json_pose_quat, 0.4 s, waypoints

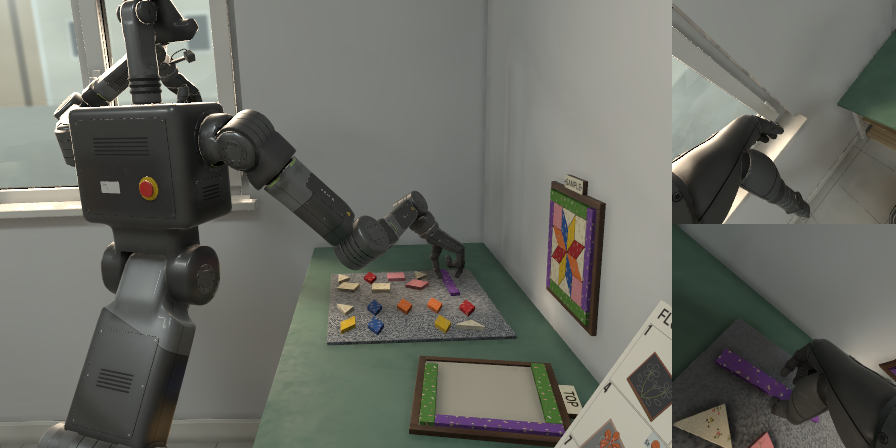R 490 -537 35, 0 0 -100, 37 -93 0, 19, tips 15 23 124, 15 71 125, 6 43 74, -10 40 66, -21 39 59. L 389 199 478, 0 0 -100, -100 0 0, 96, tips 15 12 123, 21 -106 124, 4 -106 125, -13 -107 122, -28 -104 102. Base. Camera -929 -822 527, 89 39 -23, 39 -92 -4
{"right": {"position": [0.490, -0.537, 0.035], "rotation": [0.000, -0.982, -0.189, 0.000], "gripper": 0.019, "thumb": [0.015, 0.023, 0.124], "index": [0.015, 0.071, 0.125], "middle": [0.006, 0.043, 0.074], "ring": [-0.010, 0.040, 0.066], "little": [-0.021, 0.039, 0.059]}, "left": {"position": [0.389, 0.199, 0.478], "rotation": [0.000, 0.707, -0.707, 0.001], "gripper": 0.096, "thumb": [0.015, 0.012, 0.123], "index": [0.021, -0.106, 0.124], "middle": [0.004, -0.106, 0.125], "ring": [-0.013, -0.107, 0.122], "little": [-0.028, -0.104, 0.102]}, "base": [0.000, 0.000, 0.000]}

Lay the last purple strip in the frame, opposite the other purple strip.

{"right": {"position": [0.490, -0.536, 0.024], "rotation": [0.002, -0.981, -0.193, 0.000], "gripper": 0.011, "thumb": [0.015, 0.029, 0.124], "index": [0.015, 0.064, 0.125], "middle": [0.006, 0.044, 0.074]}, "base": [0.000, 0.000, 0.001]}
